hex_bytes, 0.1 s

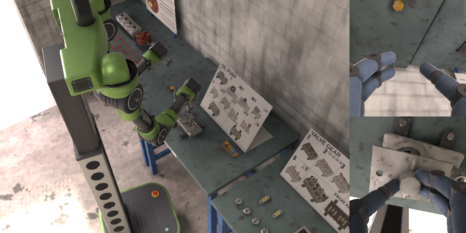R -73 1551 1417, 0 100 0, 79 0 -61, 18, tips 0 -17 145, 12 18 146, -12 18 147. L -163 1434 1701, 28 88 38, -69 -8 72, 32, tips 0 25 145, 12 -24 147, -12 -24 147. Base. Camera 2517, -6 75 66, 100 8 0

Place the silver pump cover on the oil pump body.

825807826800800800F8F800800800800800800800800800800800800800800800BEE800800800800800800800800800800800800
